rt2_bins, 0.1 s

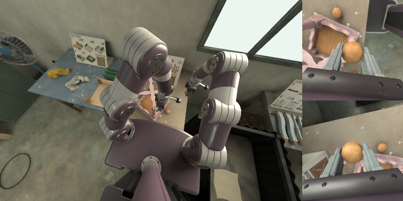R 497 -160 969, 1 0 -100, -100 2 -1, 45. L 290 19 1034, 1 -1 -100, -99 16 -1, 44. Base. Camera 3 15 1672, 44 12 -89, 26 -97 0

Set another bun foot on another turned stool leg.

0 125 141 139 127 128 165 161 134 144 137 128 128 157 164 128 128 128
